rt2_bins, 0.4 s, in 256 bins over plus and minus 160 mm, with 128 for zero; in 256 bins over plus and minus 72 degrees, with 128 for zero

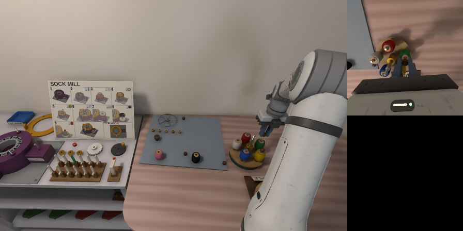R 557 -250 146, 0 0 -100, 1 -100 0, 16. Base. Camera 8 152 721, 76 2 -65, 3 -100 0

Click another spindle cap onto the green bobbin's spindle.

0 124 128 111 128 128 128 235 128 128 128
